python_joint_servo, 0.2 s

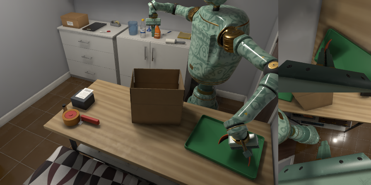R joints 49 82 -32 125 139 -100 -4, 355 -301 352, 10 42 -90, 97 -23 0, 0. L joints 78 95 -112 78 115 -97 75, 139 688 133, -52 9 -85, 73 -47 -50, 4. Torso joints 408. Base. Camera 724 1164 919, -13 -79 -60, -98 18 -2
right.servo_j([0.861, 1.438, -0.554, 2.189, 2.430, -1.746, -0.072])
right.gripper.move(0.000)
left.servo_j([1.354, 1.666, -1.951, 1.356, 2.002, -1.701, 1.304])
left.gripper.move(0.004)
torso.move(0.408)
base.move(0.000, 0.000, 0.000)

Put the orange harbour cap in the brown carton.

right.servo_j([0.861, 1.438, -0.554, 2.188, 2.430, -1.746, -0.072])
left.servo_j([1.387, 1.720, -1.828, 1.633, 1.894, -1.874, 1.407])
left.gripper.move(0.000)
